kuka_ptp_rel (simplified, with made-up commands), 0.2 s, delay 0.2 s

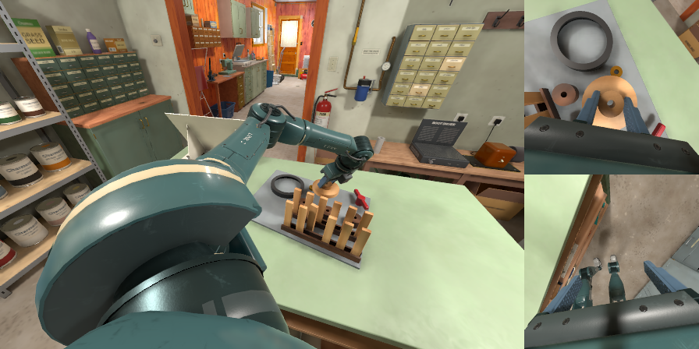R joints 131 42 -125 120 -66 72 -115, 380 -171 1079, 0 0 -100, 0 -100 0, 110. L joints 94 49 -115 69 -105 79 112, 549 475 945, 2 44 -90, 100 -5 0, 41. Torso joints 446. Base. Head 63 35. Camera 70 78 1391, 37 72 -58, 89 -46 0

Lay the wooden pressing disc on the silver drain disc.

L: PTP_REL {A1 3.53, A2 9.43, A3 0.16, A4 7.47, A5 -2.60, A6 3.05, A7 -1.52}
L: GRIP(28.7)
